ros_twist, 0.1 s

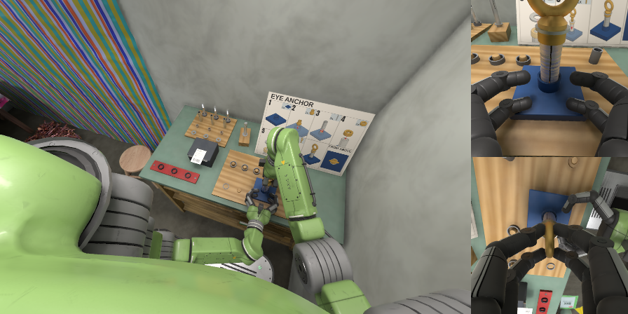R 426 -8 158, -1 0 -100, -98 -18 1, 6, tips 18 -11 146, 18 11 145, -18 11 146, -18 -11 146. L 401 -8 51, 96 0 -28, 0 -100 0, 43, tips 18 30 131, 18 -29 130, -18 -29 131, -18 29 131. Base. Camera 95 22 840, 48 16 -86, 32 -95 0

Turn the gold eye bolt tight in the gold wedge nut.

right_twist: {linear: {x: 0.003, y: 0.000, z: -0.013}, angular: {x: 0.00, y: 0.00, z: 0.00}}
right_gripper: {position: 0.000}
right_thumb: {thumb_x: 0.000, thumb_y: 0.000, thumb_z: 0.000}
right_index: {index_x: 0.000, index_y: 0.000, index_z: 0.000}
right_middle: {middle_x: 0.000, middle_y: 0.000, middle_z: 0.000}
right_ring: {ring_x: 0.000, ring_y: 0.000, ring_z: 0.000}
left_twist: {linear: {x: 0.000, y: 0.000, z: 0.000}, angular: {x: 0.00, y: 0.00, z: 0.00}}
left_gripper: {position: 0.043}
left_thumb: {thumb_x: 0.000, thumb_y: 0.000, thumb_z: 0.000}
left_index: {index_x: 0.000, index_y: 0.000, index_z: 0.000}
left_middle: {middle_x: 0.000, middle_y: 0.000, middle_z: 0.000}
left_ring: {ring_x: 0.000, ring_y: 0.013, ring_z: -0.001}
cmd_vel: {linear: {x: 0.000, y: 0.000}, angular: {z: 0.00}}
